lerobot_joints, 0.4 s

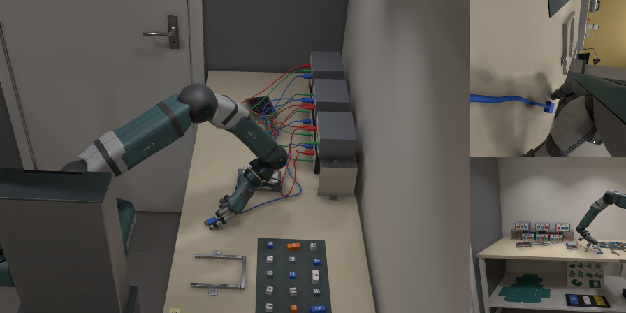R joints 56 62 81 94 118, 293 -304 10, 15 72 -68, -98 20 -1, 69, tips 15 -9 123, 15 107 123, 6 44 74. Torso joints 665. Base. Camera -987 -426 1184, 80 5 -60, 6 -100 0
{"j1.pos": 55.9, "j2.pos": 62.2, "j3.pos": 80.6, "j4.pos": 94.0, "j5.pos": 118.5, "grip.pos": 72, "thumb_x.pos": 15.3, "thumb_y.pos": -8.6, "thumb_z.pos": 122.7, "index_x.pos": 15.3, "index_y.pos": 107.1, "index_z.pos": 122.9, "middle_x.pos": 6.3, "middle_y.pos": 43.6, "middle_z.pos": 74.3, "t1.pos": 664.9, "forward.pos": 0.0, "left.pos": 0.0, "turn_left.pos": 0.0}

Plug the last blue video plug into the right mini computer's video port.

{"j1.pos": 55.7, "j2.pos": 61.8, "j3.pos": 81.3, "j4.pos": 93.7, "j5.pos": 118.7, "grip.pos": 44, "thumb_x.pos": 15.2, "thumb_y.pos": 8.7, "thumb_z.pos": 124.2, "index_x.pos": 15.1, "index_y.pos": 88.3, "index_z.pos": 125.3, "middle_x.pos": 6.3, "middle_y.pos": 43.6, "middle_z.pos": 74.4, "t1.pos": 664.7, "forward.pos": 0.0, "left.pos": 0.0, "turn_left.pos": 0.0}
